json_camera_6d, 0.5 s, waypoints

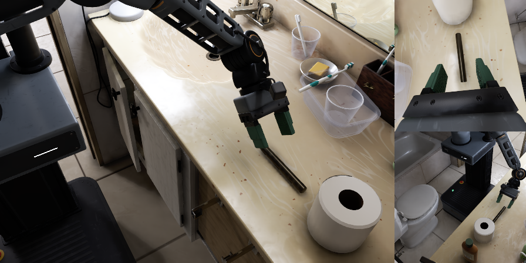R 162 9 776, 37 92 11, -85 38 -35, 61. Camera 1433, 0 -68 -74
{"arm": {"position": [0.162, 0.009, 0.776], "rotation": [0.367, -0.036, -0.930, -0.854, 0.383, -0.351], "gripper": 0.061}}

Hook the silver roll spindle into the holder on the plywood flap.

{"arm": {"position": [0.180, 0.052, 0.782], "rotation": [0.361, -0.033, -0.932, -0.858, 0.379, -0.346], "gripper": 0.035}}
